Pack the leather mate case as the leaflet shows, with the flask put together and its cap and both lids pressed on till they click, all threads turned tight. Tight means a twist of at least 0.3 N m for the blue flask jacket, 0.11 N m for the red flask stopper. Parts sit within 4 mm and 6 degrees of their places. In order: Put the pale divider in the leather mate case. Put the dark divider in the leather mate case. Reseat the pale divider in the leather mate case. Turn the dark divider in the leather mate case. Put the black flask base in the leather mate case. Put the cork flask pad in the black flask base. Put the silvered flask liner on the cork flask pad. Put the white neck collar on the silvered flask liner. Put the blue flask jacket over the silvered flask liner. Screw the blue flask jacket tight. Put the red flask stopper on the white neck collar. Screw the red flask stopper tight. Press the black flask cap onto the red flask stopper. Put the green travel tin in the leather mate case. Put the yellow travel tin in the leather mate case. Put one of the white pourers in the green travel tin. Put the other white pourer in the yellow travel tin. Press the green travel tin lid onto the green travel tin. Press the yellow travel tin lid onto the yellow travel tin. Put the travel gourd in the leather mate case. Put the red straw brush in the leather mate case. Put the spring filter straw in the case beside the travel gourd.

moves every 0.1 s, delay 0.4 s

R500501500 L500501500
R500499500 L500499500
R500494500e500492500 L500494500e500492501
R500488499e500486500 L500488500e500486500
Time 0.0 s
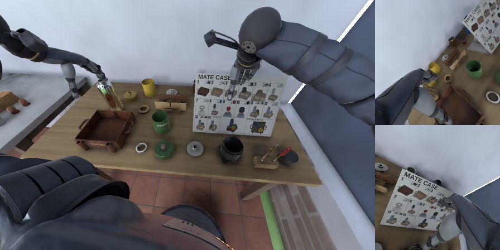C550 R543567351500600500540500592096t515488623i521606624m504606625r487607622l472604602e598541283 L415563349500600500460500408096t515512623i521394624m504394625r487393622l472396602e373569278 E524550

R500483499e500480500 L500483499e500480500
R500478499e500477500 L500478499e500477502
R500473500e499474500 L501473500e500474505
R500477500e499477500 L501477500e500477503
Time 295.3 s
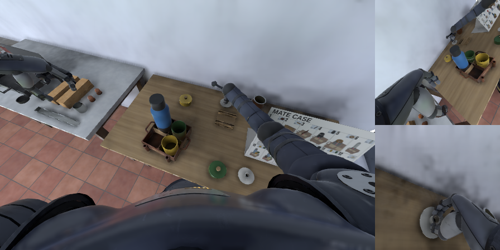C560 R570669396500600501562499579020t515528624i524562626m506563625r490540564l479539557e579605301 L396576326501600500429501430056t515489625i524418625m506418625r490460566l479460559e362547236 E495560

R495490497500499500500l500500498
R490480492500498500500i499493498r500501497l500501498e514500495
R478477482500495500500m500495498l500501498e516503490
R467478473500492500500t502512497e514507486
R461480469500491500500t502514496i499492498m499494498r499501499l500501499e509508486
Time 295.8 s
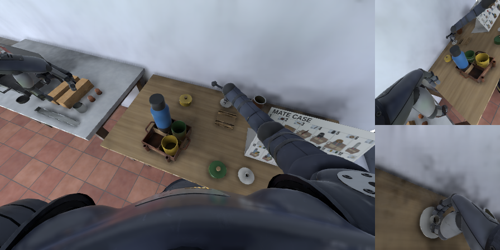C560 R570669396500600501562500579019t515528624i524561625m506563625r490540560l479540554e579605301 L396576326501600500429501430056t515489625i524418625m506418625r490460566l479460559e362547236 E495560

R460482469499491500500e505507489
R460483469499491500500r499501499e502506492
R460484469499491500500t502513496r500502499e500506494
R460483469500491500500e497505496
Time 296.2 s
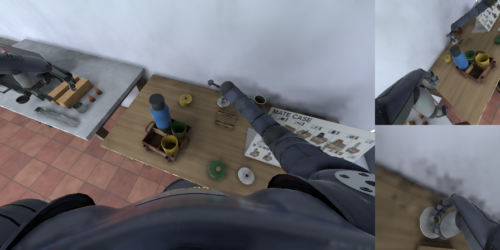C560 R561660389500600501556499583019t515528624i524561625m506563625r491541557l479541552e585607296 L396576326501600500429501430056t515489625i524418625m506418625r490460566l479460559e362547236 E495560

R460483469500491500500
R460483469499491500500
R460483469499491501500
R460483469500491501500
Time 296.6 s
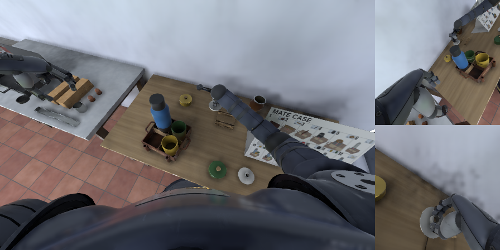C560 R543651375500600501544499590018t515529624i524561626m505563625r490542556l478541551e586610292 L396576326501600500429501430056t515489625i524418625m506418625r490460566l479460559e362547236 E495560

R460483469500491500500
R460483469500490500500e481501507
R460483470500490500500
R460483470499491500500
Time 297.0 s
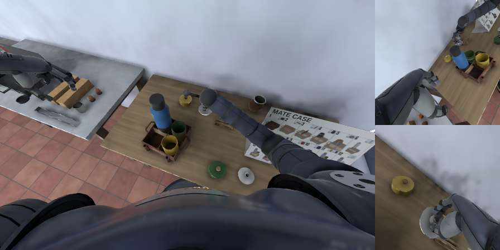C560 R524642360500600501530499595018t516529624i524561626m505563625r490543556l478541551e581613291 L396576326501600500429501430056t515489625i524418625m506418625r490460566l479460559e362547236 E495560

R460487469499491500500
R462499470500491500500
R467513474500492500500
R480523484e492505494
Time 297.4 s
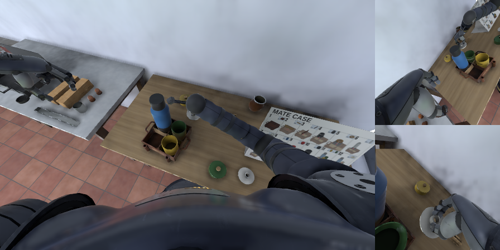C560 R508635348500600502517498598018t516529624i524561626m505563625r490543556l478541551e574614292 L396576326501600500429501430056t515489625i524418625m506418625r490460566l479460559e362547236 E495560

R492525494t500512497i498492497
R499516499
R501506500500499501500
hold
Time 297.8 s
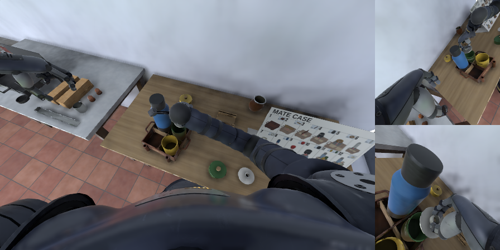C560 R492634335500600501504499600018t516529624i524561626m505563625r490543556l478541551e564616292 L396576326501600500429501430056t515489625i524418625m506418625r490460566l479460559e363546236 E495560

R500501500
hold
R499501499505500500500
R498501498510500500500
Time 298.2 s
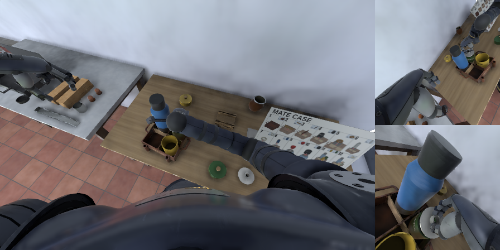C560 R489641334500600501503499600018t515528624i524560625m505563625r490543556l478541551e564618290 L396576326501600500429501430056t515489625i524418625m506418625r490460566l479460559e362547236 E495560

R499503498508500500500
R500505499
R501504499
R501503498
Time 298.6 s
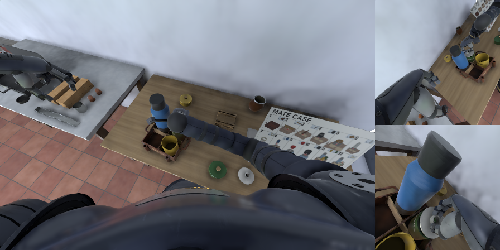C560 R489641334499600504503496600018t515528624i524560625m505563625r490543556l478541551e565618289 L396576326501600500429501430056t515489625i524418625m506418625r490460566l479460559e362547236 E495560

R500502498497500500500
R500503500494500500500
R500503501493500500500
R500504502494500500500
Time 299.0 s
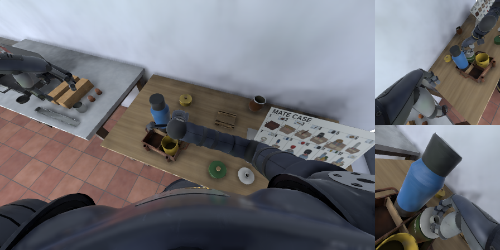C560 R489642333500599511503489599018t515528624i524560625m505563625r490543556l478541551e566619288 L396576326501600500429501430056t515489625i524418625m506418625r490460566l479460559e362547236 E495560

R500505502496500500500
R500506501
R500504500t502513497
hold
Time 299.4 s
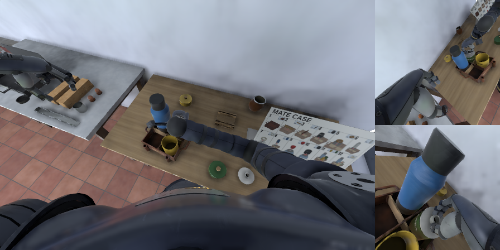C560 R489643333500600504503496600018t515528624i524560625m505563625r490543556l478541551e565619288 L396576326501600500429501430056t515489625i524418625m506418625r490460566l479460559e362547236 E495560

hold
Rt501507498i499496499m500497499
Rt499500500i500499500m500500501
Rt500499500i500501500m500502500
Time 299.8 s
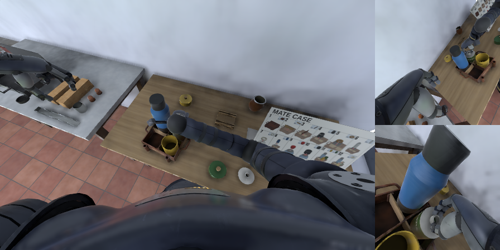C560 R489644333500600500503500600018t515528624i524560625m505563625r490543556l478541551e564619288 L396576326501600500429501430056t515489625i524418625m506418625r490460566l479460559e362547236 E495560

Rt500498500i500503500m500503500
Rt500497500i500504500m500504500
Rt500493500i500510500m500508500r500499502l500499501
Ri500510500m500508500r500496503l500499504
Rm501506500r500499505l500499503
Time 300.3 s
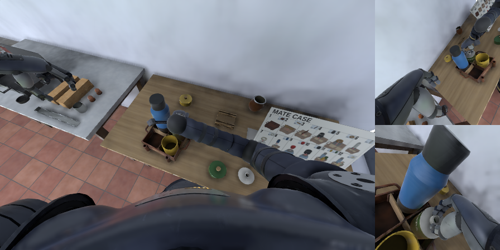C560 R489644333500600501503499600021t515527624i524561626m505564625r490543556l478541551e564619288 L396576326501600500429501430056t515489625i524418625m506418625r490460566l479460559e362547236 E495560

Ri500503500r500499503l501499505
Rr500500502l501499504
Ri500501500r500501504l501499504
Rr500501504l500500502
